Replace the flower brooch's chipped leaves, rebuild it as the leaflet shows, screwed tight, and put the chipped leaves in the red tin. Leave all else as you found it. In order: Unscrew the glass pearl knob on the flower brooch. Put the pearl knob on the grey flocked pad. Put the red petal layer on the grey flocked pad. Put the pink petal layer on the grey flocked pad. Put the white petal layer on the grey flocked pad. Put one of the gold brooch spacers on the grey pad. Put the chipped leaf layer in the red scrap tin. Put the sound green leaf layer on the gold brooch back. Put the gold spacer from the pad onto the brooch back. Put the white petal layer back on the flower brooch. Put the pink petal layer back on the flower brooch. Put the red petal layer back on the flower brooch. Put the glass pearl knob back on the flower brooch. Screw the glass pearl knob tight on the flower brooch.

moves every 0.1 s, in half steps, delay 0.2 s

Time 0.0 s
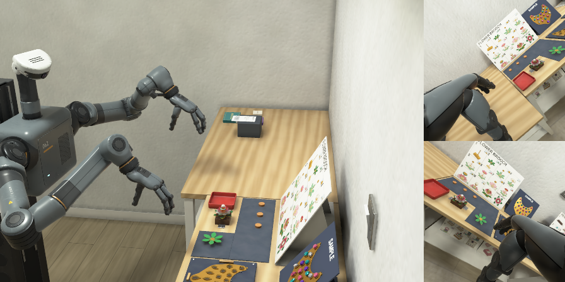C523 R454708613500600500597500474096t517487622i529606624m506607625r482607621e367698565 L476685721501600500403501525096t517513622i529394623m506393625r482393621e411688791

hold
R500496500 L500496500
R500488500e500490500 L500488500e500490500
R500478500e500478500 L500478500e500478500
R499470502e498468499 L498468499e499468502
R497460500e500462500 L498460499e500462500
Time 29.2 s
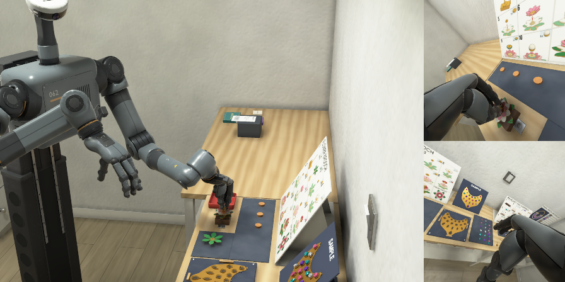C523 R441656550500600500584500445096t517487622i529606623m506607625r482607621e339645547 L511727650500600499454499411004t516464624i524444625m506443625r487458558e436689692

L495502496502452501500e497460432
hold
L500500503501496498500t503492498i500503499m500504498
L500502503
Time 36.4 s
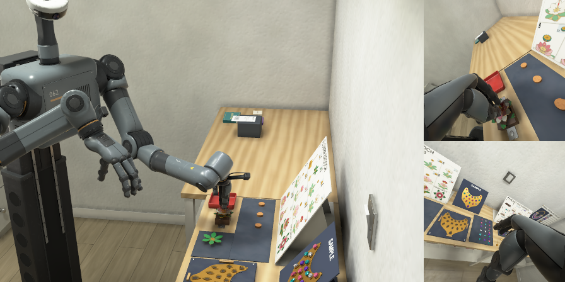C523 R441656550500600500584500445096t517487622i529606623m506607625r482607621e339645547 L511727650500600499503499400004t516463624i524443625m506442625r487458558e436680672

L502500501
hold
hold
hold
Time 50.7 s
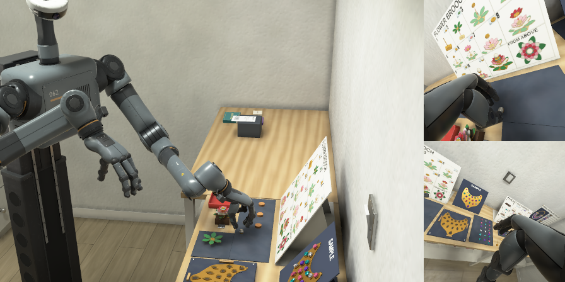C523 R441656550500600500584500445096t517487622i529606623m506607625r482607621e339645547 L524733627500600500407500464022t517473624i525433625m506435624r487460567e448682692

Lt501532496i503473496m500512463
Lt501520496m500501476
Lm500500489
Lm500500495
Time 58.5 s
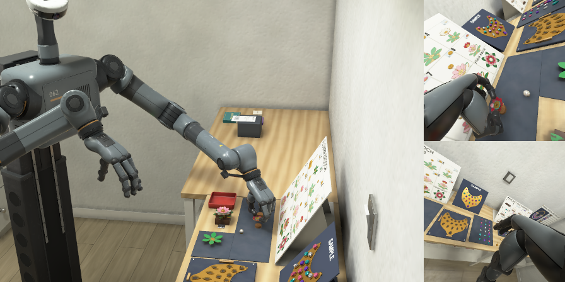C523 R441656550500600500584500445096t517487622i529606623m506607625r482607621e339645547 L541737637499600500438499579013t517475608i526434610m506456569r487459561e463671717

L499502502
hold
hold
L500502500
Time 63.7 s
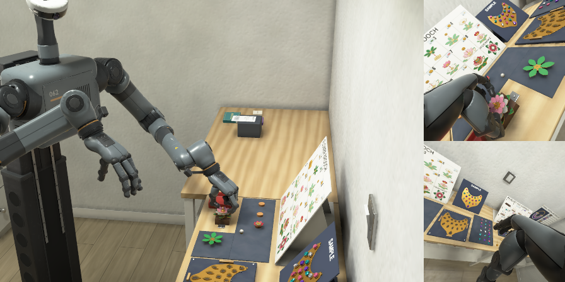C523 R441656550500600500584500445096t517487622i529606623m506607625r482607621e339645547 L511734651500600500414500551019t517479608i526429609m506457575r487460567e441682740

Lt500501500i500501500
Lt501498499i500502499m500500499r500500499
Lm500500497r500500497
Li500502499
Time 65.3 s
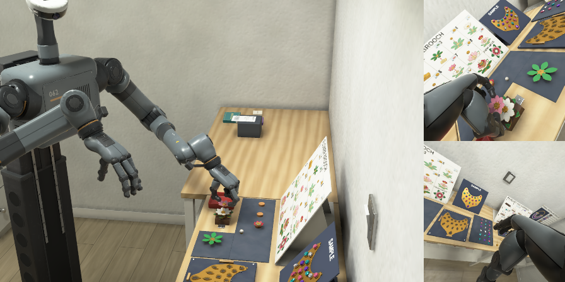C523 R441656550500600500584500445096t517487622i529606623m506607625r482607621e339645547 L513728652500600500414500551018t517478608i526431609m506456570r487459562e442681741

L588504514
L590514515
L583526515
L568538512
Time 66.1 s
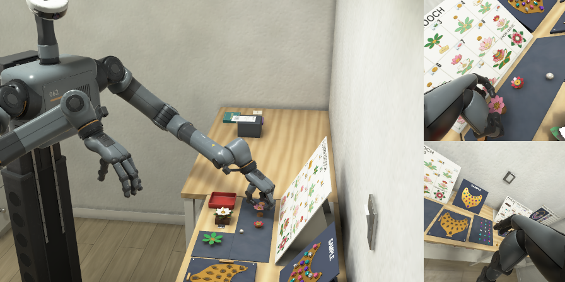C523 R441656550500600500584500445096t517487622i529606623m506607625r482607621e339645547 L544736657499600500414499550018t517478608i526431609m506456569r487459562e456676729

hold
hold
hold
hold
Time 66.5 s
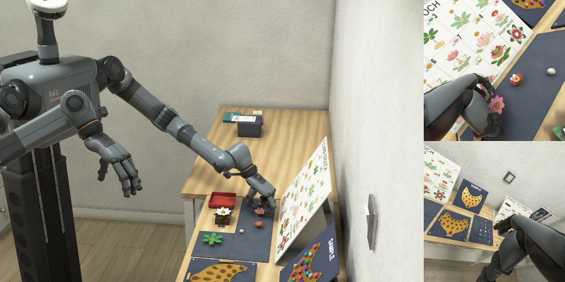C523 R441656550500600500584500445096t517487622i529606623m506607625r482607621e339645547 L544739657500600500414500550018t517478608i526431609m506456569r487459562e456676727

L500504500
L500506500
L500508500
L500508500
L500500500
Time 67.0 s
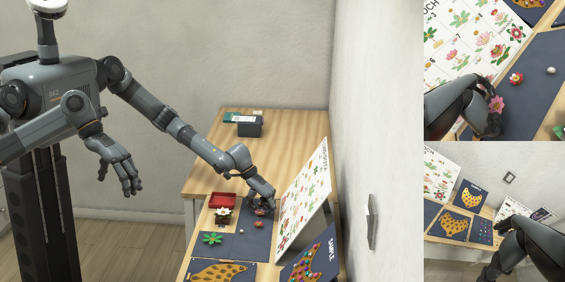C523 R441656550500600500584500445096t517487622i529606623m506607625r482607621e339645547 L544740657500600500414500550018t517478608i526431609m506456569r487459562e455677727

hold
hold
hold
hold
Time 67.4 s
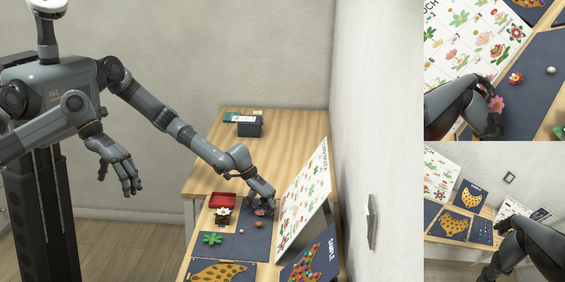C523 R441656550500600500584500445096t517487622i529606623m506607625r482607621e339645547 L544741657500600500414500550018t517478608i526431609m506456569r487459562e455677726

hold
Li500503499m500500499
Li500502500
Lt500501500i500499500m500500501
Lm500500501
Lt500502500i500498500
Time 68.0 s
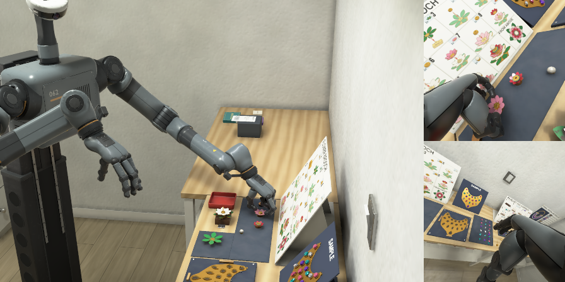C523 R441656550500600500584500445096t517487622i529606623m506607625r482607621e339645547 L544741657500600500414500550018t517478608i526431609m506456569r487459562e455677726

Lt500503500i500497500
Lt500504500i500495500r500500501
Lt500506500i501493500m500500503r500501503
Lt500504500m500500504r500501504
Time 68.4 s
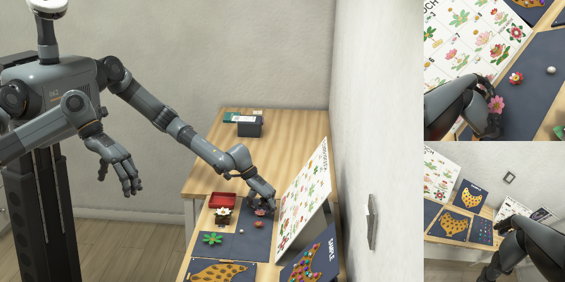C523 R441656550500600500584500445096t517487622i529606623m506607625r482607621e339645547 L544741657500600500414500550020t517480608i526429609m506456570r487459562e455677726

Lm500500504
Lr500500502
hold
hold
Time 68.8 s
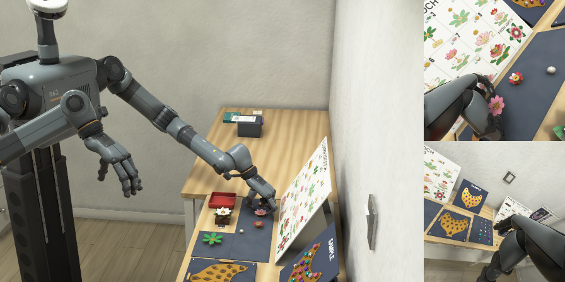C523 R441656550500600500584500445096t517487622i529606623m506607625r482607621e339645547 L544741657500600500414500550029t517485608i527423609m506457574r487460566e455677726

L499488502t500502502i500498502m500500501
L496474499500502500500
L482460497500506500500i500498502
L463450493500512500500
L437450489500522500500
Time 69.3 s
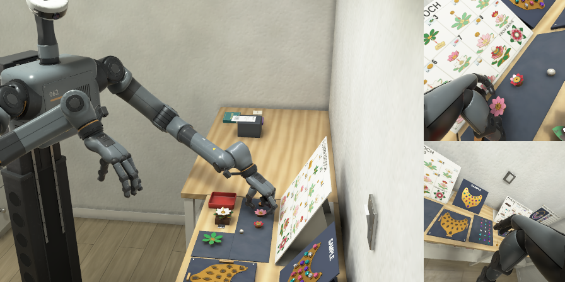C523 R441656550500600500584500445096t517487622i529606623m506607625r482607621e339645547 L544738657500600500414500551031t517487609i527421611m506457575r487460566e455676728

L416456484499528502500
L405472481499532502500
L402488481499532502500
L417500485500528503500
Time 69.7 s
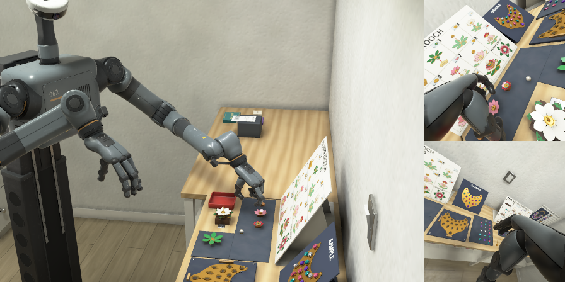C523 R441656550500600500584500445096t517487622i529606623m506607625r482607621e339645547 L531728654501600500422501563032t517487610i527420611m506457575r487460566e452675738

L438508487500520503500
L464524491499512502500
L485540497
L497542500500502500500
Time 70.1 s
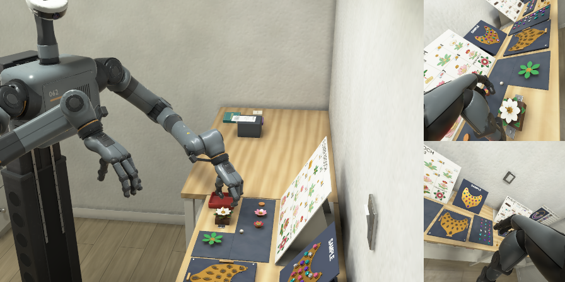C523 R441656550500600500584500445096t517487622i529606623m506607625r482607621e339645547 L513726651500600500437500577032t517487610i527420611m506457575r487460566e448674745

L499538502
L500522500
hold
hold
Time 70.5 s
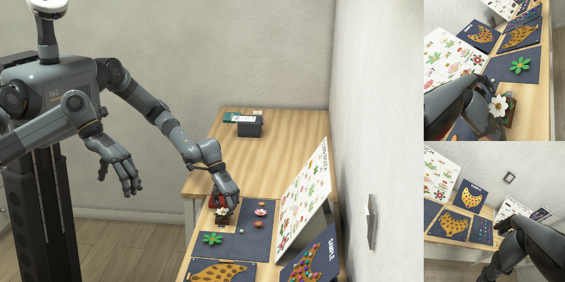C523 R441656550500600500584500445096t517487622i529606623m506607625r482607621e339645547 L511735650500600500439500579032t517487610i527420611m506457575r487460566e446677744

hold
Lt500495498i499505498
hold
hold
Lt501497499i500503499
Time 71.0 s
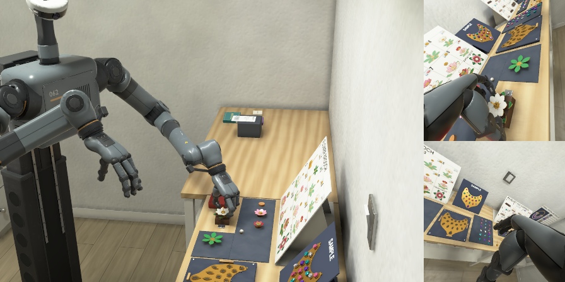C523 R441656550500600500584500445096t517487622i529606623m506607625r482607621e339645547 L511736650500600500439500579029t517485609i527422610m506457575r487460566e446677743

Lt500495499i499506499
hold
Lt500501500i500501500
Lt501499499i500501499m500500498r500500499
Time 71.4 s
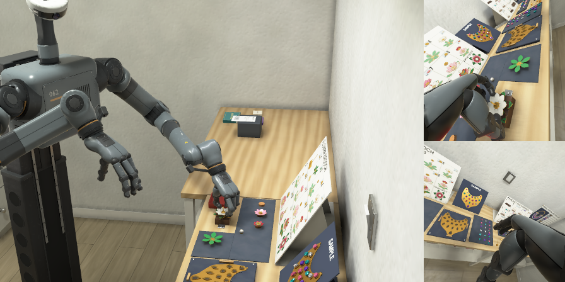C523 R441656550500600500584500445096t517487622i529606623m506607625r482607621e339645547 L511736650500600500439500579023t517481608i526427609m506457575r487460566e446677743

Lm500500497r500500497
Lt501498499i500502499
Lt500498500m500500497r500500497
hold
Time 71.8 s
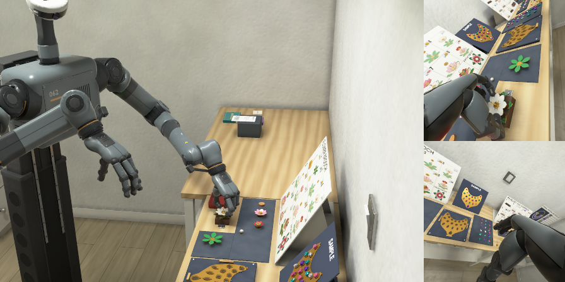C523 R441656550500600500584500445096t517487622i529606623m506607625r482607621e339645547 L511736650500600500439500579023t517481607i526427609m506456573r487460564e446677743

hold
Lm500500498r500499499
L500492500
L500476500
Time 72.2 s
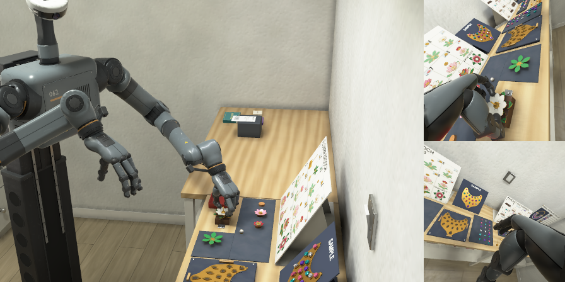C523 R441656550500600500584500445096t517487622i529606623m506607625r482607621e339645547 L511736650500600500439500579022t517481608i526427609m506456571r487460562e446677743

L502464501
L502460501
L513468507
L532484521
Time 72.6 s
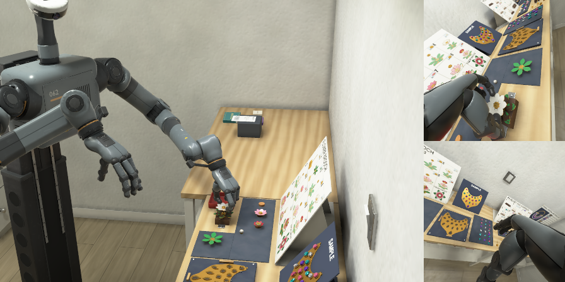C523 R441656550500600500584500445096t517487622i529606623m506607625r482607621e339645547 L511730651500600500439500579022t517481608i526427609m506456569r487459562e446675745

L550496533
L566500545
L577500551
L582500554500498500500
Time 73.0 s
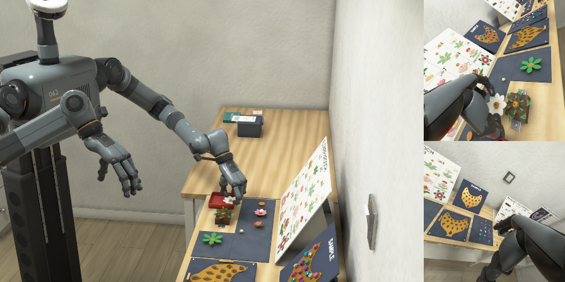C523 R441656550500600500584500445096t517487622i529606623m506607625r482607621e339645547 L519727656500600500439500579022t517481608i526427609m506456569r487459562e449672746

L581506556
L577516553
L566530545
L550544533
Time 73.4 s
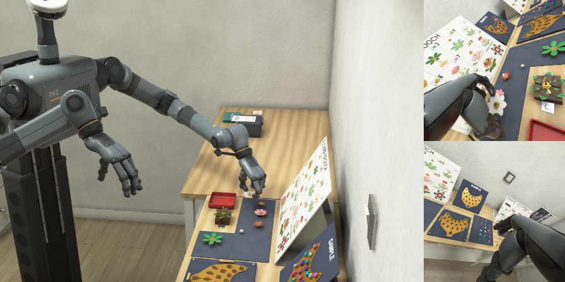C523 R441656550500600500584500445096t517487622i529606623m506607625r482607621e339645547 L537728668500600500438500579022t517481608i526427609m506456569r487459562e455667745

L531546522
L513538509
L502524501
hold
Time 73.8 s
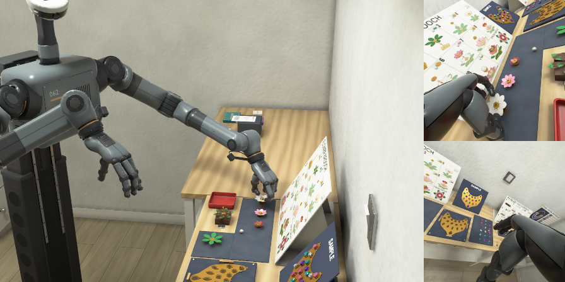C523 R441656550500600500584500445096t517487622i529606623m506607625r482607621e339645547 L547737674500600500438500579022t517481608i526427609m506456569r487459562e459666739

hold
L500500500
hold
L500502500
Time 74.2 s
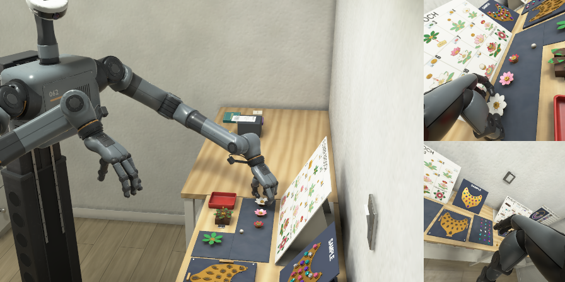C523 R441656550500600500584500445096t517487622i529606623m506607625r482607621e339645547 L547740674500600500438500579022t517481608i526427609m506456569r487459562e459667738

L500504500
L500506500
L500508500
L500506500
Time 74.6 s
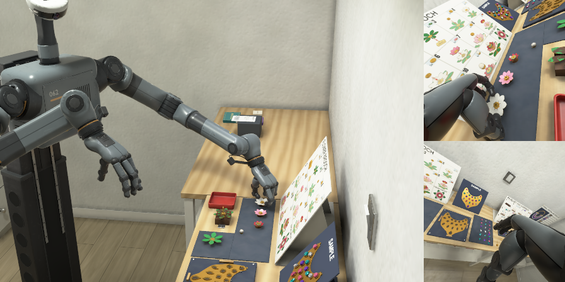C523 R441656550500600500584500445096t517487622i529606623m506607625r482607621e339645547 L547740674500600500438500579022t517481608i526427609m506456569r487459562e459668737

L500500500
hold
hold
hold
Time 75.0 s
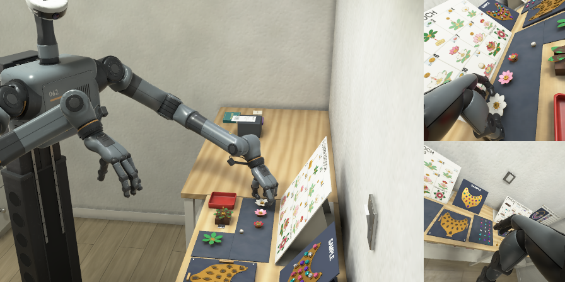C523 R441656550500600500584500445096t517487622i529606623m506607625r482607621e339645547 L547741674500600500438500579022t517481608i526427609m506456569r487459562e459668737

L499500502
hold
Li500502500
Lt500499500i500501500
Lt500501500i500499500
hold
